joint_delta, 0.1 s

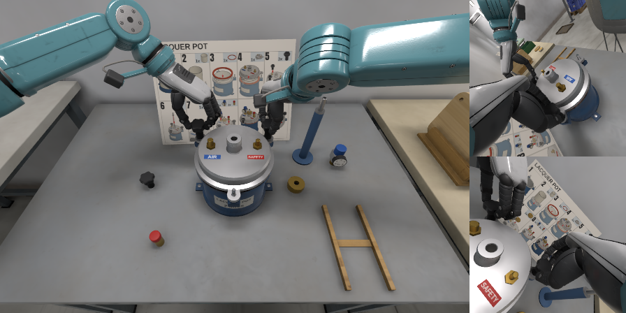R joints 118 31 -108 108 65 -63 75, 555 -83 946, -1 1 -100, 98 20 0, 26, tips 16 27 124, 24 68 125, 3 68 125. L joints 99 29 -83 74 116 -74 -57, 554 85 945, 0 0 -100, 15 99 0, 26, tips 19 -26 124, 15 -67 125, 2 -66 125. Torso joints 229. Base. Head 0 50. Camera 177 0 1278, 64 0 -77, 0 -100 0

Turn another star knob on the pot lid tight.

R500427504469497348728485t504538483i496476490m501485494 L498400520324532327248485t496462483i505529489m502514495 B500500500
